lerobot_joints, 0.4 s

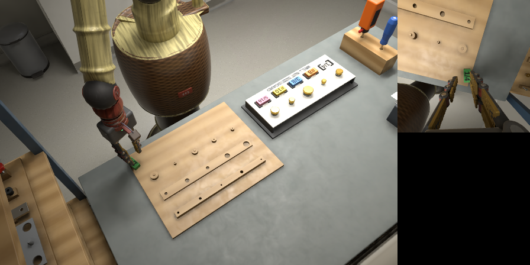R joints 35 13 33 104 0 30 122, 432 -279 69, 0 0 -100, 39 -92 0, 33. Torso joints 261. Base. Camera 1026 -256 891, -55 19 -81, 45 89 -9
{"j1.pos": 34.8, "j2.pos": 13.4, "j3.pos": 32.6, "j4.pos": 103.8, "j5.pos": -0.2, "j6.pos": 30.1, "j7.pos": 122.2, "grip.pos": 25, "t1.pos": 260.8, "forward.pos": 0.0, "left.pos": 0.0, "turn_left.pos": 0.0}

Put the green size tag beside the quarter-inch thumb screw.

{"j1.pos": 35.6, "j2.pos": 14.7, "j3.pos": 32.7, "j4.pos": 102.6, "j5.pos": -1.4, "j6.pos": 29.4, "j7.pos": 123.6, "grip.pos": 25, "t1.pos": 260.8, "forward.pos": 0.0, "left.pos": 0.1, "turn_left.pos": 0.0}
